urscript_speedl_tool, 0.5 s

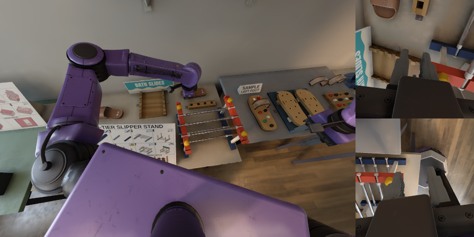R 460 430 139, 0 100 0, 36 0 -93, 40. L 44 544 424, -3 97 26, 14 26 -96, 22. Base. Head 17 63. Camera 752, 0 89 45, 100 0 0

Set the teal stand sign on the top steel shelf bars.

speedl(in_tool([0.000, 0.000, 0.000, 0.00, 0.00, 0.00]), a=5) # right
rq_move(146) # right
speedl(in_tool([-0.093, -0.178, 0.094, 0.04, 0.01, 0.02]), a=5) # left
rq_move(196) # left
set_base([0.000, 0.000, 0.000])
set_head([0.00, 0.00])
